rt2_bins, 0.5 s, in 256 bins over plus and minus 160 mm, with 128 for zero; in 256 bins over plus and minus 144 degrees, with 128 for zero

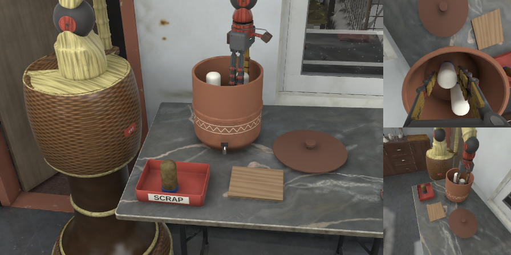R 521 213 220, -1 0 -100, 4 -100 0, 57. Camera 1055 -973 890, -44 71 -55, 86 50 -4

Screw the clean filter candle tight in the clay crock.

0 128 128 129 128 128 120 184
